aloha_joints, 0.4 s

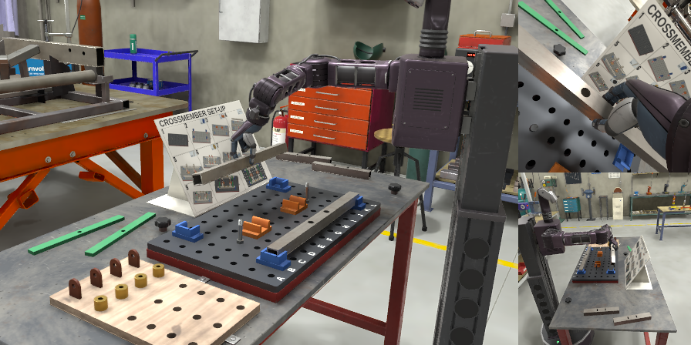R joints 89 10 -97 90 66 -82 94, 508 70 148, -24 9 -97, 95 -18 -25, 23, tips 14 23 104, 20 59 105, 6 59 105, -8 36 47, -18 35 43. Torso joints 694. Base. Camera 43 1466 588, 28 -91 -31, -95 -30 3
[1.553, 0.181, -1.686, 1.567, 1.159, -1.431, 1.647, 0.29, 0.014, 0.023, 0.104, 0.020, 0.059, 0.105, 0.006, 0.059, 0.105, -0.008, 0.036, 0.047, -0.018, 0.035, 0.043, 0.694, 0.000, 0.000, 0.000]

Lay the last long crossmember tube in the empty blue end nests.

[1.520, 0.031, -1.731, 1.427, 1.153, -1.424, 1.722, 0.11, 0.017, 0.051, 0.092, 0.019, 0.044, 0.101, 0.005, 0.043, 0.099, -0.008, 0.037, 0.047, -0.018, 0.035, 0.043, 0.694, 0.000, 0.000, 0.000]
